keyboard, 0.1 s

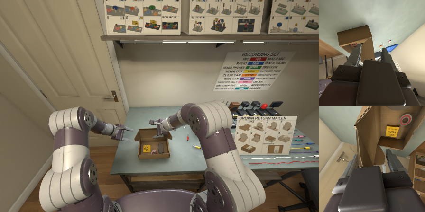R -32 592 453, -50 79 36, 6 45 -89, 80. L -210 642 451, 56 77 31, 8 -42 90, 60. Base. Head -4 40. Camera 796, 0 64 77, 100 0 0

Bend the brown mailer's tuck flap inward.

R> f6 s1 i3 z14 L> w1
